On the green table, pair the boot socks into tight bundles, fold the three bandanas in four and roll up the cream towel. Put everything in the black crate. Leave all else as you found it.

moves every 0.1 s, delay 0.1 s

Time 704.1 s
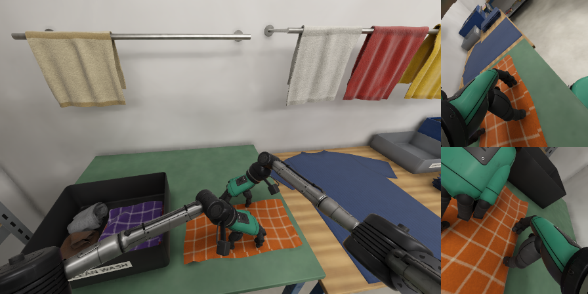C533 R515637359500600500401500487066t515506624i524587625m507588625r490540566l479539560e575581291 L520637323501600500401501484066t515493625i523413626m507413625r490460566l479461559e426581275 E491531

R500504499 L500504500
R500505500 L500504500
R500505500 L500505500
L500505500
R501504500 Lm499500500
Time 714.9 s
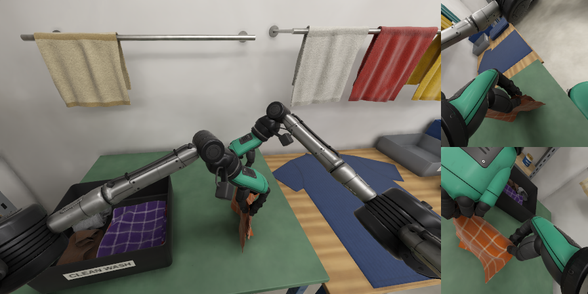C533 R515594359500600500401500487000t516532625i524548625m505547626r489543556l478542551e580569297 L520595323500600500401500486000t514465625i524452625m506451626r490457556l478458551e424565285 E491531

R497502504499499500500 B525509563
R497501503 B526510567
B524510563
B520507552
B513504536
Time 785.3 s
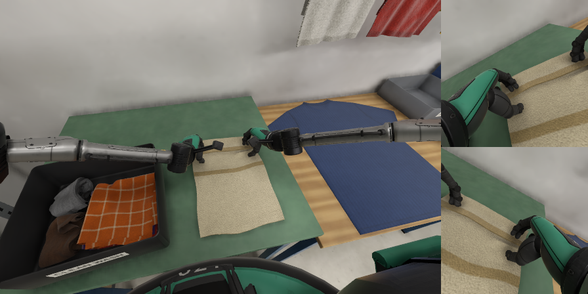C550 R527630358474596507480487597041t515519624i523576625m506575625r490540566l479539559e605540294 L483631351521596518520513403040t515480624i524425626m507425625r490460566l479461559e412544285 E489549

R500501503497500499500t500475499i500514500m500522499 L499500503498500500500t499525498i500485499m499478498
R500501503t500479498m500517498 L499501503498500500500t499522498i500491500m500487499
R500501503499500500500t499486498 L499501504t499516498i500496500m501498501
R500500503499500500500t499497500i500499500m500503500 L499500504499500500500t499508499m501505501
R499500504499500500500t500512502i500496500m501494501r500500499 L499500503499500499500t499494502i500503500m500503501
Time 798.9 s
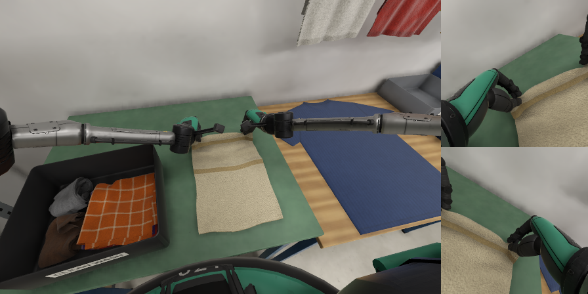C550 R524621373477595521480474595000t515538626i524551626m506553626r490543556l478542551e602543296 L480621364512595528520526405001t515465625i523450625m508449627r490457556l478458551e416540287 E489549

R502499492508500502500 L501499491508500502500
R502500490508500502500 L501499491508500502500
R502500490509500502500 L501500491508500502500
R502501491509500502500e505506492 L501501490509500502500
R502502491508500501500 L502502490509500502500
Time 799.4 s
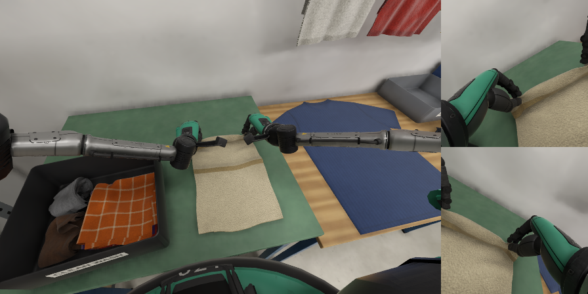C550 R525620369474590534481460590000t515538626i524551626m506553626r490543556l478542551e607547291 L481620360509591541518539410001t515465625i523450625m508449627r490457556l478458551e414542286 E489549

R502503491508500501500 L502503490508500502500
R502504490508500502500 L502504490508500501500
R502505490508500502500 L502505490508500501500
R502506490507500502500 L502506490507500501500
R501507492506500501500 L502507491506500501500
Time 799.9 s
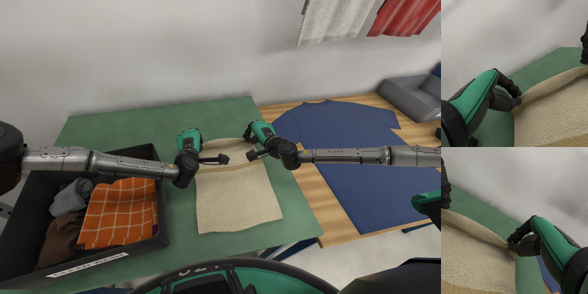C550 R526622365472584547483448584000t515538626i524551626m506553626r490543556l478542551e608551288 L481622356507584554517552416001t515465625i523450625m508449627r490457556l478458551e415547285 E489549

R501506494505500501500 L502506493505500501500
R500505496 L501505496e505503501
R501504497502500500500 L501504498
R500502498501500500500 L500502499501500500500
R500501499
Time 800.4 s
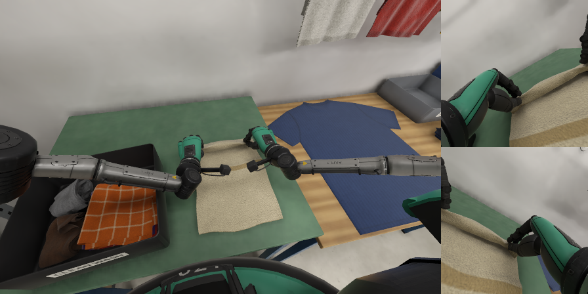C550 R526625363471580552483442580000t515538625i524551626m506553626r490543556l478542551e608554286 L482625353506581558517557419001t515465625i523450625m508449627r490457556l478458551e417550285 E489549

hold
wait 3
R500500499 L500500499
R500501498 L500501498
R501502496 L501502497
R501502495 L501502496
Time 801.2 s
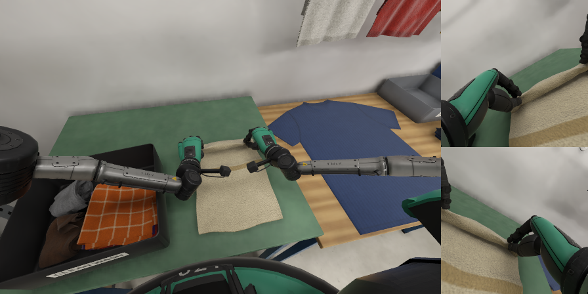C550 R526625362471580552484443580000t515538625i524551626m506553626r490543556l478542551e608554286 L482625353506581559517557420001t515465625i523449625m508449627r490457556l478458551e417551285 E489549

R501502495 L501501495
R501501496500499500500 L501501495
R501501497 L501501497
R501501498 L501501498
hold
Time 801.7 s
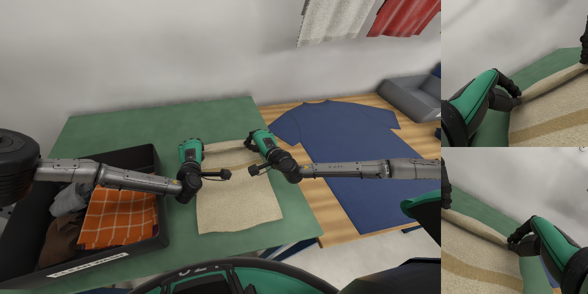C550 R527626360470580551483443580000t515538625i524551626m506553626r490543556l478542551e609554285 L483626351506581559517557420001t515465625i523450625m508449627r490457556l478458551e417552285 E489549

hold
hold
R500500499t502515495i498493498m500494497r499500501 L500501499t501485495i499504498m498508495r500500501l500500501
R501500499500501500500t501503498i500504500m500504499r500500503l501498502 L500502498t500495498i500495500m498497498r501502503l501502502
R501501498499501500500t500490499i500514500m500514499r500498508l500499504 L500502497499500500500t500508499i501481502m499485499r500501505l501502504
R501501498497500499500t500485499i500517500m500516499r500499506l500498505 L500502497497500500500t500513500i501481501m499483499r500501505l501502507
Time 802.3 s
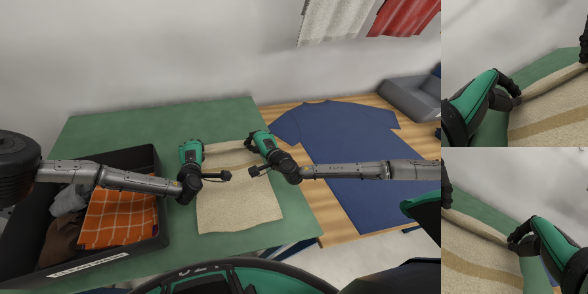C550 R527627360471581551484443580001t515539625i525554626m507556626r490542558l479540552e609554285 L483627350506581559517557420003t515464624i524446626m507446626r490458558l478460552e417552285 E489549

R501501498490500498500t500483500i499516499m500514500r500499503 L500500498490500498500t500514500i500486499m499485499r500501504
R500499499484500497500t500491500i499508499m500506500r500500502l500500502 L500499499484500497500t500507500m499493499r500500502e491485501
R499498499483500497500t500497500r500500502l501500502 L499498499483500496500i499499499r500500502l500500502
R499499498485500497500r500500502 L500499498485500497500r500500502
R501499498487500497500r500500502l500500502 L500499498488500498500r500500502
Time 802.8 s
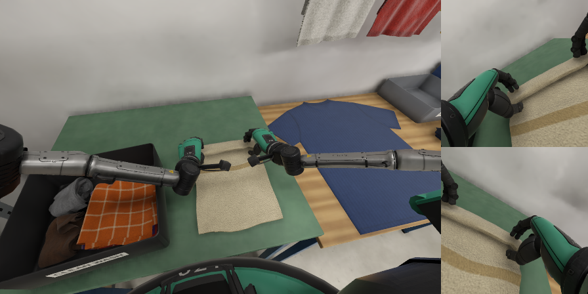C550 R527627358474590534482461590033t515523624i523571625m507571625r490541564l479539557e610550286 L483627349510591541519539410033t515477624i524429625m506429625r490459564l479461559e414548285 E489549

R501499497489500498500l500500502 L501499498489500498500r500500502e498489502
R501499497491500498500r500499501 L501499498491500498500
R500500497493500498500 L501499498493500498500r500501501
R500499499496500499500 L501500498496500499500
L500500499
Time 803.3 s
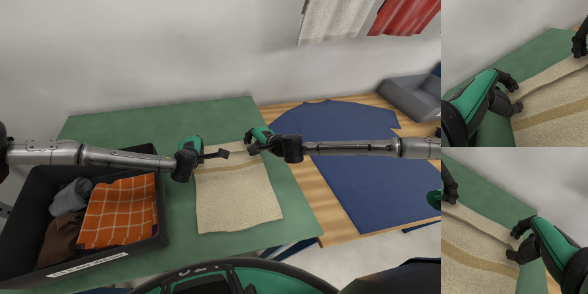C550 R528627356478596519480477595033t515523624i523571625m507571625r490540566l478539560e610546288 L483627347513596526520523405033t515477624i523430625m506429625r490460566l479461560e413544285 E489549

hold
hold
hold
R499495503496500499500t500503500i500499500m500499500 L499494503496500499500t500498500
R497490506492500498500t501507499i500497500m500497500r500500498l500500499e495486510 L499489507492500498500t500493499i500503500m500502500r500500498l500500499
R495488515488500497500t500502500i500499500m500499500r500501500l501500500 L497487515488500497500t500498500i500501500m500501500r500499500l501500500
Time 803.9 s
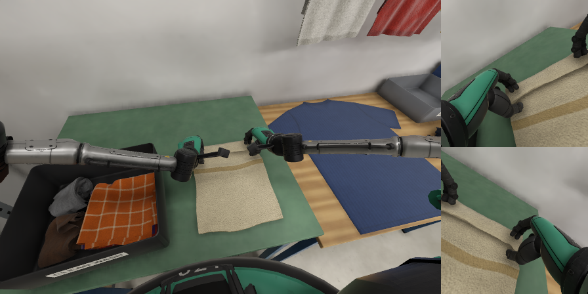C550 R528626356478596516480479596032t515523624i523571625m507571625r490540566l478539560e610545288 L483627347513596524520521404032t515477624i523430625m506429625r490460566l479461560e412543285 E489549

R495491521486500497500t500498500r500500501 L496491521486501497500t500501500r500500501
R495495524485500497500r500500501 L495495524485501497500r500500501l500500501e510486507
R496498522486500498500 L496498522487500497500
R497499514491500499500 L498499513492500498500
hold
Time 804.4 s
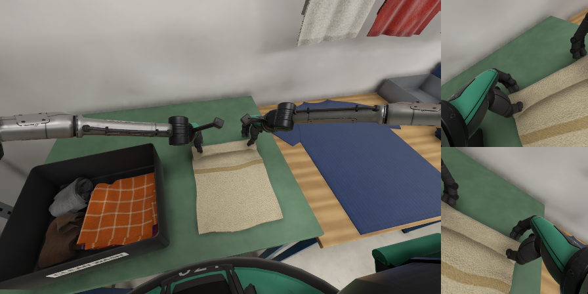C550 R526623365483598494480502598031t515524624i523570625m507570625r490540566l479539560e601538298 L482623356518598501520498402030t515476624i523431625m506430625r490460566l479461560e415536287 E489549

L500499499499500500500
hold
hold
hold
hold
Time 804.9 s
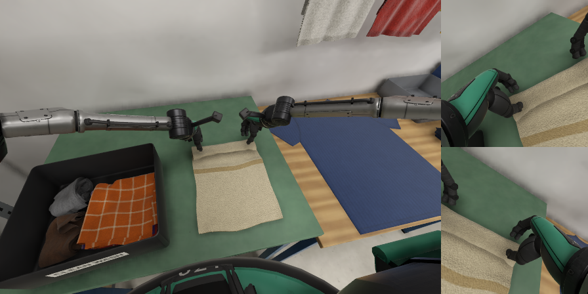C550 R525623366483598491480505598031t515524624i523570625m507570625r490540566l479539560e600537300 L481623357519598498520494402030t515476624i523431625m506430625r490460566l478461560e415536288 E489549

R499503504498500499500 L499504505499500500500
R498506507497500499500 L499507508497499499500
R498509507 L499510507
R499511503 L499511503
R500510500 L500511500
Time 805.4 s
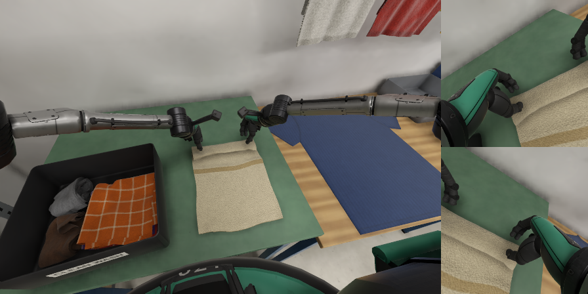C550 R525626368484598488480508598031t515524624i523570625m507570625r490540566l479539560e597538302 L481626359520598496521492403030t515476624i523431625m506430625r490460566l478461560e417538288 E489549

R500508499 L500508499
R500507500 L500506499
R500505500 L500505500
hold
R500501500
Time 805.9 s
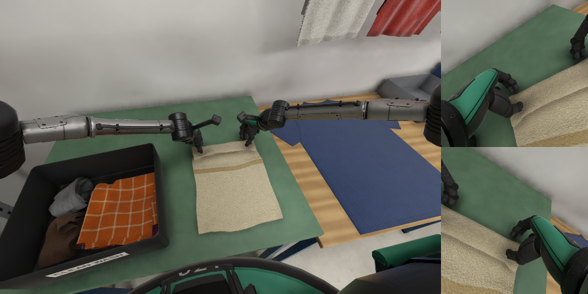C550 R525630368484598488480508598031t515524624i523570625m507570625r490540566l479539560e596540302 L481630359520598496521492402030t515476624i523431625m506430625r490460566l478461560e418540288 E489549

L499500500t499501500
hold
hold
hold
Lt499501501
L500501500
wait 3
Rt500505500i500496500m500495500 Lt500494499i500504500m500504500
hold
Rt500505500i500496500m500495500 Li500504500m500504500
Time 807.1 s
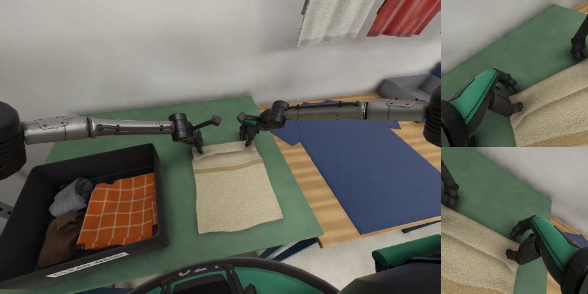C550 R525630368484598488480508598030t515524624i523569625m507569625r490540566l479539560e596540302 L481630359520598496521492403029t515476625i523431625m506431625r490460566l478461560e418541288 E489549

Rt500505500i500495500m500495500 Lt500496500i500504500m500504500
Rm500495500 Li500504500m500504500
Rt500505500i500495500m500495500 Lt499496500i500504500m500504500
Rt499505500i500495500m500495500 Lt499495500i500505500m500504500
Rt499506500i500495500m500495500 Lt499495500i500505500m500504500
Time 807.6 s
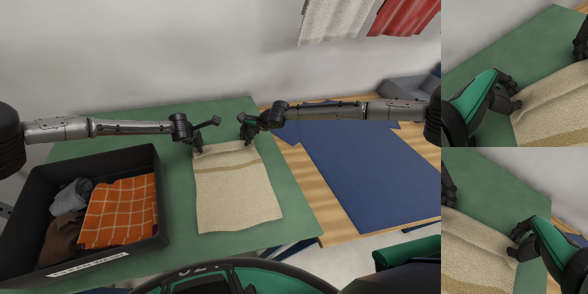C550 R525630368484598488480508598017t516529625i524562625m507561625r490540566l479539560e596540302 L481630359520598496521492402018t516471625i523438625m506438625r490460566l478461560e418541288 E489549

Rt500507499i500495500m500494500 Lt500494500i500505500m500504500
Rt500508499i500495500m500494500 L499501501t500493499i500505500m500505500
Rt500509499i500494500m500493499 Lt500492499i500505500m500505500
Ri500494500m500493499 Lt500492499i500506500m500505500
Rt499502499i500494499m499493499 Lt499498499i500507499m500506499
